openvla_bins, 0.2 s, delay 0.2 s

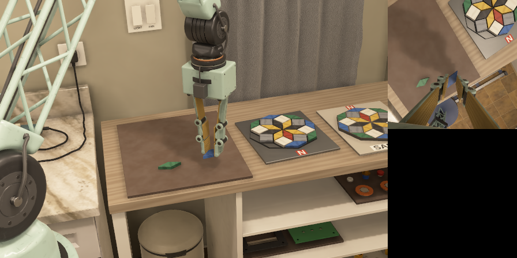R 50 45 1399, 5 88 47, 88 18 -44, 25. Camera 792, -6 -88 -48

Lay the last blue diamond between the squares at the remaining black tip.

144 117 145 126 103 114 30
